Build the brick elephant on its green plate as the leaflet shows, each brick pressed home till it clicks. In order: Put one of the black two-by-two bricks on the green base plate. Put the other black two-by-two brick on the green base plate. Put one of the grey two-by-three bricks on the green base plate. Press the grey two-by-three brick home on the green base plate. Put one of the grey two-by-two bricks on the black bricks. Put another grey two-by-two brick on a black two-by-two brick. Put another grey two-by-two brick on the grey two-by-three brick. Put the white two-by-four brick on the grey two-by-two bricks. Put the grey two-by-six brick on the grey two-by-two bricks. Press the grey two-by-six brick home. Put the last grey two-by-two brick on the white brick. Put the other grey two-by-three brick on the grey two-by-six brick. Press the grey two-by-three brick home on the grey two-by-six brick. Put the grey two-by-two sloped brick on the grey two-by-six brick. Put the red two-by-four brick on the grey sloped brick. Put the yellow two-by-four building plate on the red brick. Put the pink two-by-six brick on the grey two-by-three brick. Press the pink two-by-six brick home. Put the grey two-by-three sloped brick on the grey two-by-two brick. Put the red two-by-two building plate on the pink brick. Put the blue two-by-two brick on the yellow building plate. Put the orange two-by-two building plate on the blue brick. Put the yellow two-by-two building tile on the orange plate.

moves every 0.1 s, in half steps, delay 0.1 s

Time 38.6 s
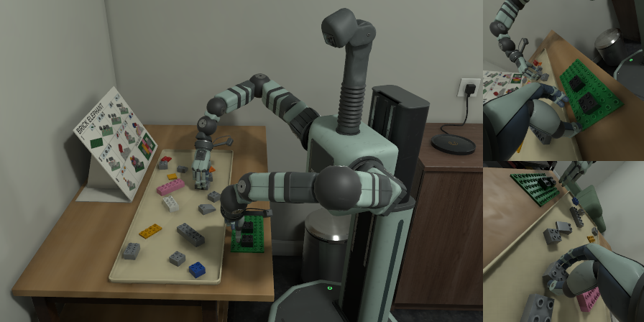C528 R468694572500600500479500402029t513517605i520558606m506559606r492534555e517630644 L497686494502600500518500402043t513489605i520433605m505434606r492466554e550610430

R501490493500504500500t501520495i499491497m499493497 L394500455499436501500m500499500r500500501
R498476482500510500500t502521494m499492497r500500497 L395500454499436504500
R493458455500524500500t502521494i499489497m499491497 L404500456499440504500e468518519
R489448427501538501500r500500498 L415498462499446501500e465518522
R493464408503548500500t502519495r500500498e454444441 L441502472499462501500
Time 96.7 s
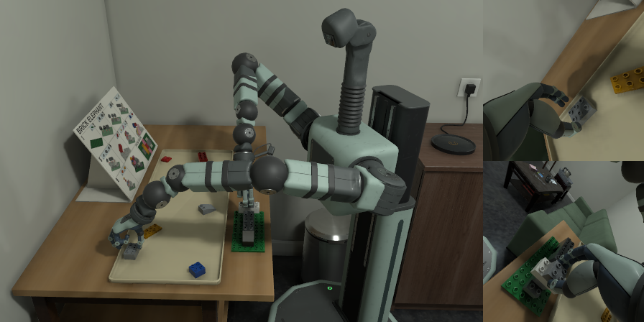C528 R506680524502600500497500400026t514518604i520556605m505557604r492537547e503602612 L425689484500600500600500491042t513488605i520434605m506434605r492467555e519627472

R500500500t500499500i500501500m500501500 L503518500
R501498501 L503512500
R503496500t500500499i500501499m500501500 L507506501
R503494500t500501500 L511500500
R501484499t500497500i500503500m500503500 L516498498
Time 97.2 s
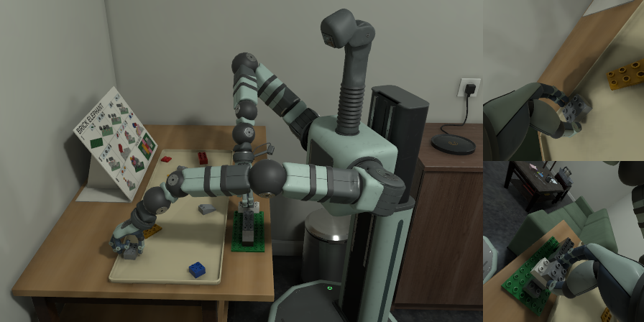C528 R506679524503600501497501400030t514516604i520559605m505559604r492537547e504601612 L425693484500600500600500490042t513488605i520434605m506434605r492467555e518628471

R503472500t499494500i500508500m500508500r500499503 L516498498
R497464506500504500500m500508501r500498505 L511498500
R485462519500514500500t499497500m500505501r500498505 L507502498
R466476545500530500500t499500500r500498505e524512550 L504504498
R447492568501546501500r500499504e526526566 L501506499t500497500i500502500m500502500
